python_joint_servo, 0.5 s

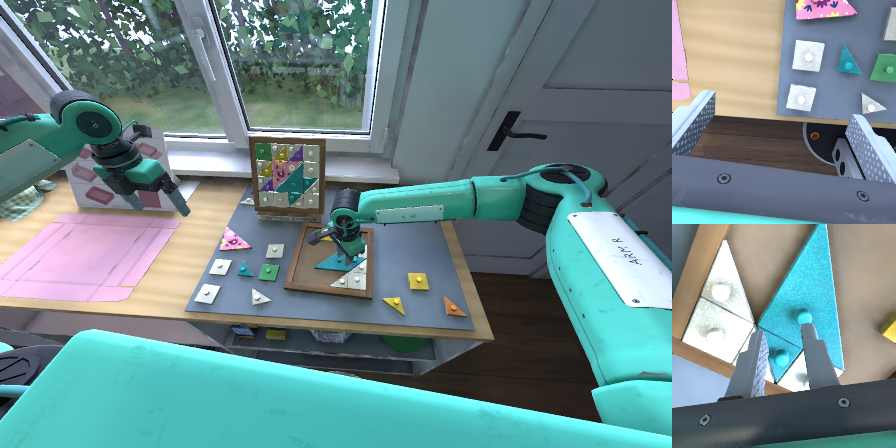R joints 87 11 -107 98 -96 73 -46, 500 46 826, 0 0 -100, 72 69 0, 28. L joints 56 85 -44 117 93 -102 31, 441 481 1028, 0 0 -100, 0 -100 0, 110. Torso joints 614. Base. Head 9 49. Camera 132 16 1402, 65 10 -75, 15 -99 0
right.servo_j([1.510, 0.199, -1.863, 1.713, -1.680, 1.273, -0.795])
right.gripper.move(0.028)
left.servo_j([0.983, 1.487, -0.769, 2.040, 1.630, -1.784, 0.543])
left.gripper.move(0.110)
torso.move(0.614)
base.move(0.000, 0.000, 0.000)
head.move(0.155, 0.849)

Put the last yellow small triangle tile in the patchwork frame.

right.servo_j([1.533, 0.498, -1.935, 2.090, -1.805, 1.261, -0.677])
left.servo_j([0.983, 1.488, -0.769, 2.039, 1.630, -1.783, 0.541])
base.move(0.000, 0.000, 0.001)
